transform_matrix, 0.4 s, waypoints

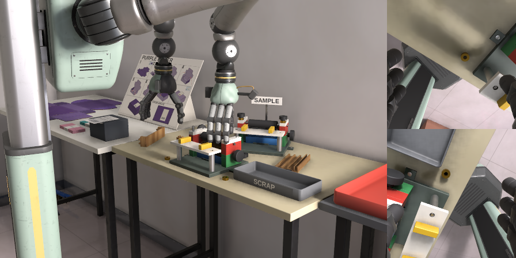R 414 -157 144, -4 -5 -100, -68 -73 6, 110, tips 0 -65 145, 23 62 147, 0 63 147, -23 62 147. L 328 134 142, -4 4 -100, 74 -67 -6, 110, tips 0 65 146, 23 -61 147, 0 -62 147, -23 -62 147. Base. Camera -175 -1300 485, 38 89 -25, 92 -40 -1
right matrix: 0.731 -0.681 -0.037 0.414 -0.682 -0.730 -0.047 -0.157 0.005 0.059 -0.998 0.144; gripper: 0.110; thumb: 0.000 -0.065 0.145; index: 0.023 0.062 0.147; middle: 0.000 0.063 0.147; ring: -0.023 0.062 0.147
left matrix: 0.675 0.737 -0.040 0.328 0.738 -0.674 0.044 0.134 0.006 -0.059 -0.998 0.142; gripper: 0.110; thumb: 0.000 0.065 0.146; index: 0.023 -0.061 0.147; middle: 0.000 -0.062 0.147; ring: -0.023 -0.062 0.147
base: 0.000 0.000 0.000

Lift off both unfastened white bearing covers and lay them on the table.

right matrix: 0.557 -0.830 -0.025 0.448 -0.831 -0.556 -0.026 -0.115 0.008 0.035 -0.999 0.159; gripper: 0.089; thumb: 0.000 -0.054 0.146; index: 0.023 0.052 0.147; middle: 0.000 0.053 0.147; ring: -0.023 0.052 0.147
left matrix: 0.279 0.960 -0.020 0.374 0.960 -0.278 0.023 0.108 0.017 -0.025 -1.000 0.146; gripper: 0.089; thumb: 0.000 0.055 0.146; index: 0.023 -0.050 0.147; middle: 0.000 -0.052 0.147; ring: -0.023 -0.051 0.147
base: -0.001 0.000 0.000
